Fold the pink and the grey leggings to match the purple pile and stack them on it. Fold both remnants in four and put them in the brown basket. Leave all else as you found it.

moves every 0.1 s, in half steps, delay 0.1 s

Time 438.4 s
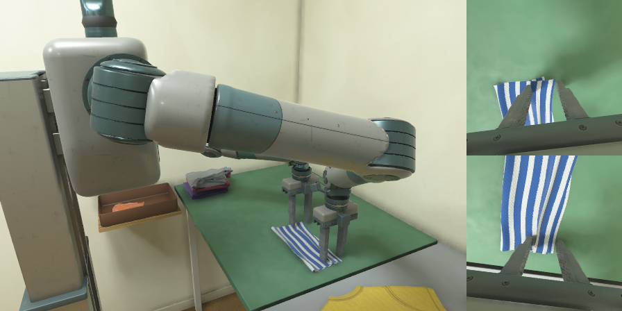C519 R574655457500600500591500542052e568543385 L558652506500600500590500543052e477582533

R522500513 L503476507
R527498514 L497474508
R530496513 L494470508500500500496
R526496511 L492470511
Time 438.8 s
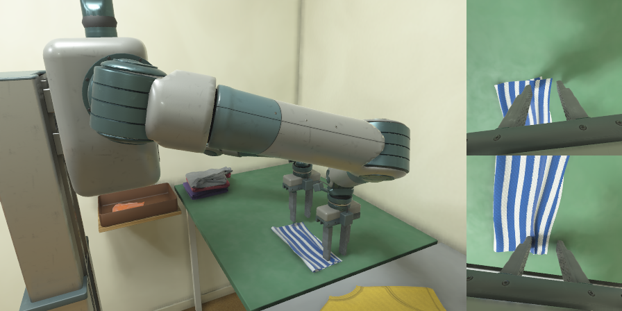C519 R578655460500600499591500542052e567544387 L558649507500600500591500543048e477581534

R524496512 L492470511500500500497
R520496509 L488470514
R516494509 L486472512
R513488506 L484472513
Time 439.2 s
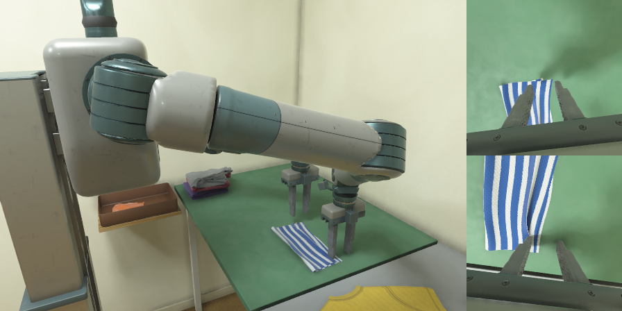C519 R582655462500600499591500542052e567544389 L557644509500600500590500543045e476579537

R511482505 L483472510500500500496
R509476504 L484474513
R506472502e504482505 L485476511
R503472500 L489482509
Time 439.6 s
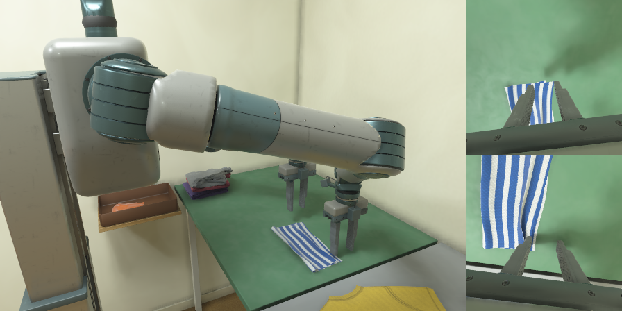C519 R584652462500600499591500542052e567543390 L554640511500600500590500543041e474578540

R501474498 L491486506
L493490503
R498490499
hold
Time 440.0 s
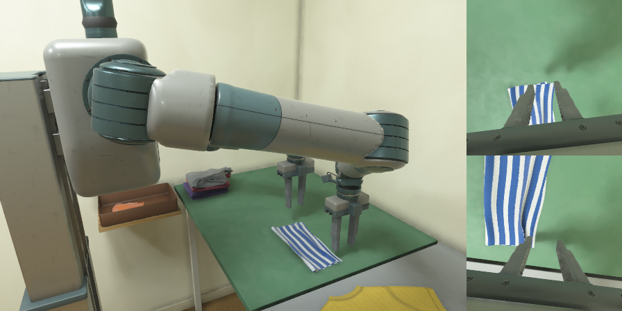C519 R584649462500600500591500542052e568540389 L553639512500600500590500543041e473578541

hold
hold
R487496494500500500495
R476494486502500501486
R460494477
